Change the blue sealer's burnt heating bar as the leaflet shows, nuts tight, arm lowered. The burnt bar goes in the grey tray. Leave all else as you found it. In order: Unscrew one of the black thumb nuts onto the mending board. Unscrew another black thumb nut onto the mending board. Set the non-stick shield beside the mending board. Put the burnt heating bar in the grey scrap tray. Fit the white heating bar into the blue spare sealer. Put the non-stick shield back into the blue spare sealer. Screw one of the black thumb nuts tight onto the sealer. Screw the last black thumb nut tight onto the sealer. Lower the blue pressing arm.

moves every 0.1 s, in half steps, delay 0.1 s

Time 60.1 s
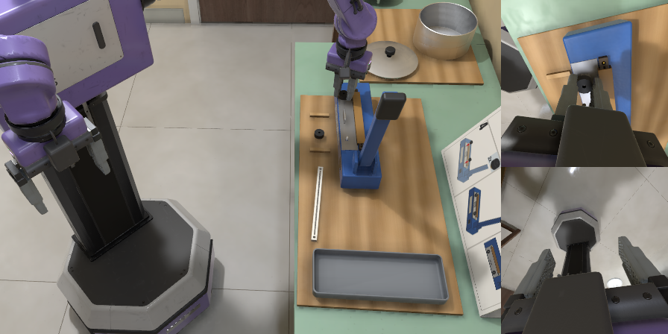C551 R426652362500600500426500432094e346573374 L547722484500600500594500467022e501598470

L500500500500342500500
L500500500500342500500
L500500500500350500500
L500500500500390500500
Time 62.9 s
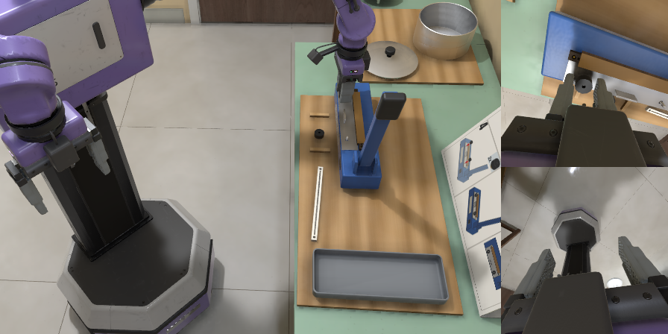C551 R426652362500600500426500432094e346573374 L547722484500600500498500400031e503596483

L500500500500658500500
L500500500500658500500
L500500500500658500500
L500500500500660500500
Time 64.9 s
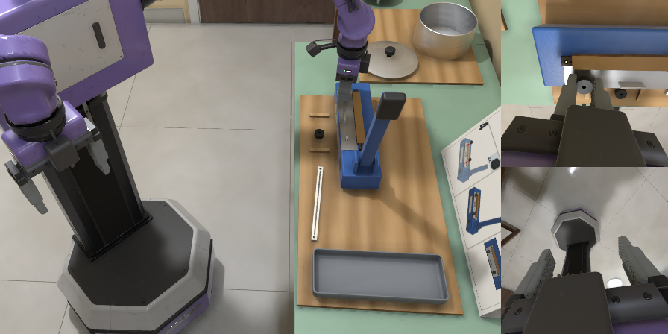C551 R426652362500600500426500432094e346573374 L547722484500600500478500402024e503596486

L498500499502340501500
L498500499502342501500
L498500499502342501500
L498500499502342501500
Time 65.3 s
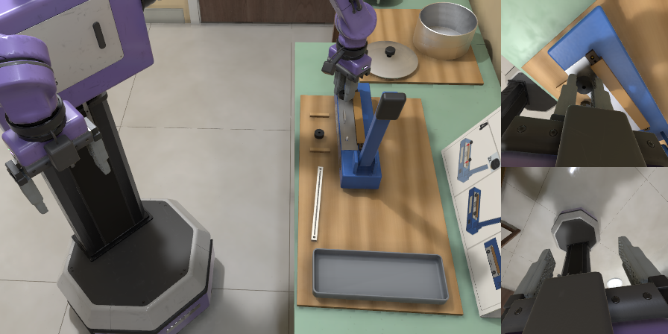C551 R426652362500600500426500432094e346573374 L547722484500600500571500430024e502597476

L498500499502342501500
L498500499502340501500
L501500498500340500500
L501500498500340500500
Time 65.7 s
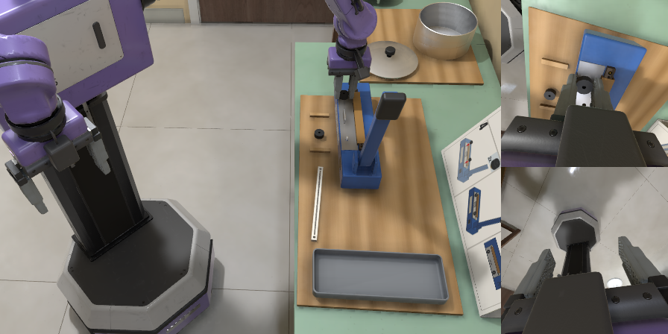C551 R426652362500600500426500432094e346573374 L547722484500600500600500500024e501599467

L501500498500342500500
L501500498500368500500
L501500498500416500500
hold
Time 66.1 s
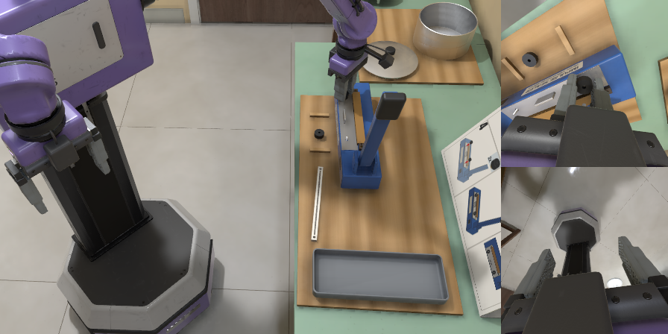C551 R426652362500600500426500432094e346573374 L547722484500600500560500580024e499603459

L501500498499486502500
hold
hold
hold
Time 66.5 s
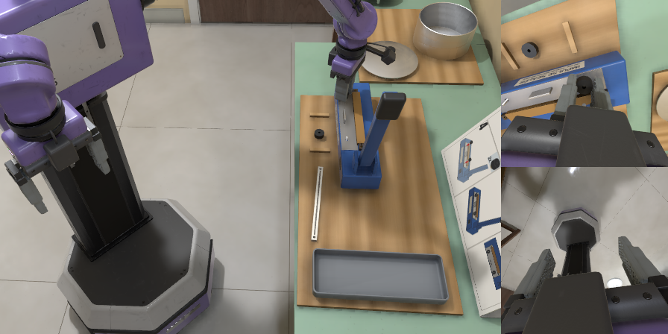C551 R426652362500600500426500432094e346573374 L547722484500600500550500587024e499603458

L501500498500502500510
L501500498500502500507
hold
hold
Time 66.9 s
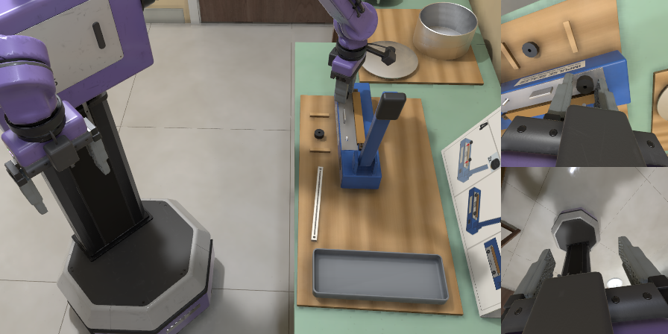C551 R426652362500600500426500432094e346573374 L547722484500600500550500586031e499603458

L499498502500508500500
L499500502500550500500
L499500502500596500500
L500502500500634500500
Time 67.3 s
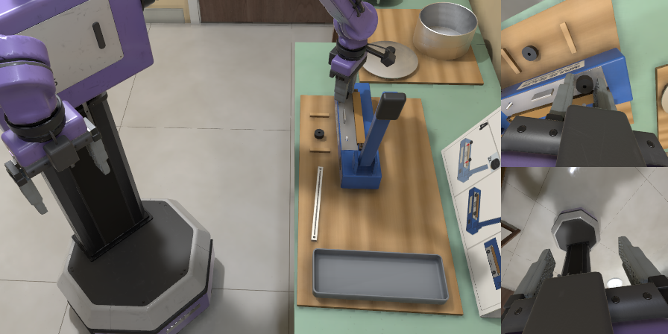C551 R426652362500600500426500432094e346573374 L547722484500600500562500579031e499603458

L500500500500652500500e509482543
L500500500499658502500
L500498500499660502500
L500500500500660500500
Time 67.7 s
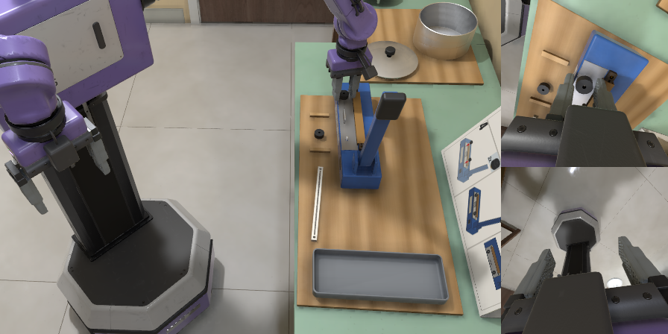C551 R426652362500600500426500432094e346573374 L547723484500600500600500508031e501600465

L500500500498660499500
L500500500498658499500
L500500500500658500500
L500500500500658500500
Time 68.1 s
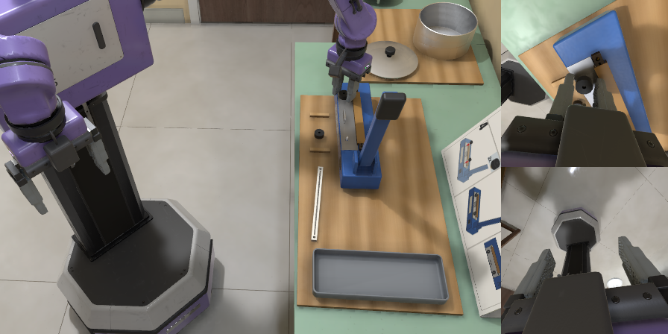C551 R426652362500600500426500432094e346573374 L547723484500600500569500427031e502597474

L500500500500660500500
L501498498500660500500
L500498500500660500500
L500500500500658500500
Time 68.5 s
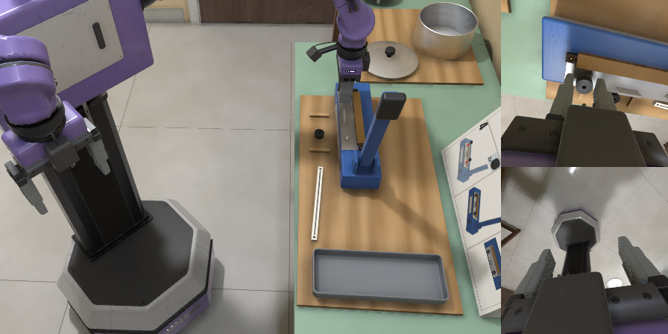C551 R426652362500600500426500432094e346573374 L547722484500600500486500401031e503596484

L500500500500658500500
L500500500500658500500
L500500500500660500500
L500500500501658498500
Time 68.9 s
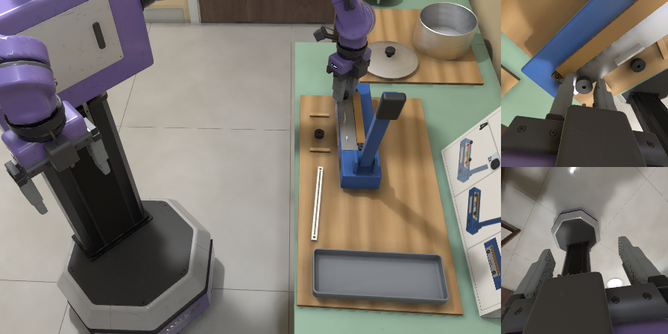C551 R426652362500600500426500432094e346573374 L547722484500600500414499448031e503597495

L500500500501650498469
L500500500500610500500
L500500500500562500500
hold
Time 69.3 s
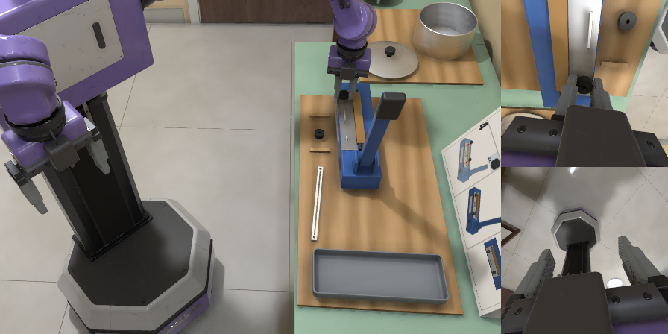C551 R426652362500600500426500432094e346573374 L547722484500600500402500522023e503599505

L500500500500498500500
L500500500500452500500
L500500500500402500500
L500500500500364500500
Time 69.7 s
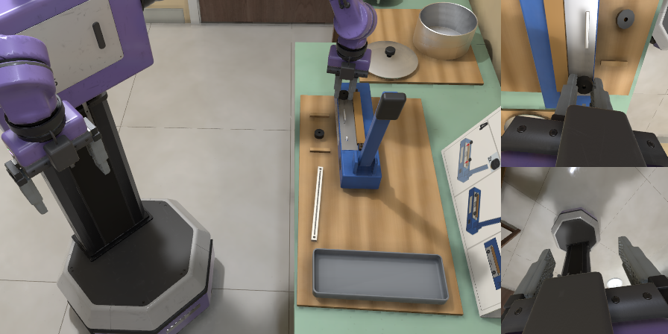C551 R426652362500600500426500432094e346573374 L547722484500600500402500521022e503599505

L500500500500348500500
L500500500502342501500
L500500500502342501500
L500500500500342500500
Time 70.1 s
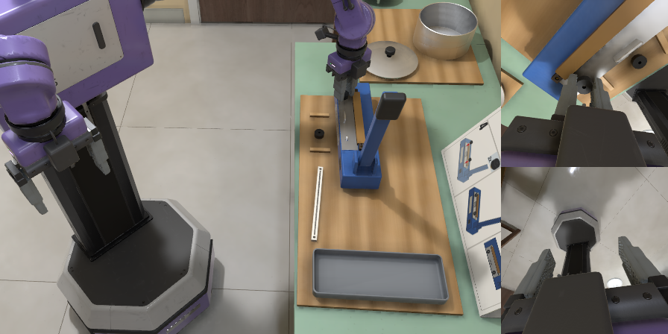C551 R426652362500600500426500432094e346573374 L547722484500600500423500436022e503597495

L500500500500342500500
L500500500500340500500
L500500500500340500500
L500500500500342500500
